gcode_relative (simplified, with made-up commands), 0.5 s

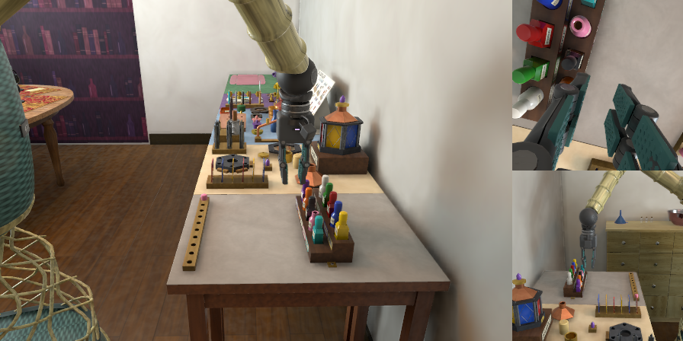R 775 -162 138, 1 0 -100, -96 29 -1, 29. Camera 430 -912 494, 29 87 -39, 95 -32 0

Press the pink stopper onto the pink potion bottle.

G91 G1 X-98.6 Y91.9 Z-33.9 A0.0 B0.1 C0.0 S29.2
